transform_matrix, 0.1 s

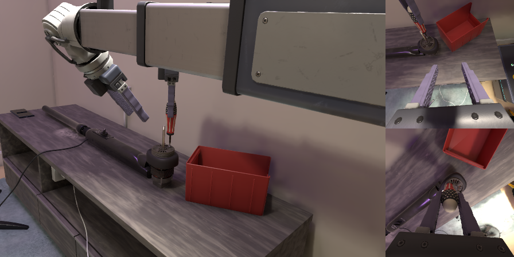R 804 -166 243, -1 0 -100, -72 70 0, 33. L 698 40 296, -1 -63 -78, -100 1 0, 50. Camera 133 440 493, 65 -69 -32, -71 -70 6
right matrix: -0.699 -0.715 -0.008 0.804 -0.716 0.699 -0.001 -0.166 0.006 0.004 -1.000 0.243; gripper: 0.033
left matrix: -0.003 -1.000 -0.005 0.698 -0.778 0.006 -0.629 0.040 0.629 0.002 -0.778 0.296; gripper: 0.050

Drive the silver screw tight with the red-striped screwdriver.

right matrix: -0.970 -0.245 -0.001 0.805 -0.245 0.970 -0.003 -0.166 0.001 -0.003 -1.000 0.242; gripper: 0.001
left matrix: -0.003 -1.000 -0.006 0.699 -0.779 0.006 -0.627 0.040 0.627 0.003 -0.779 0.295
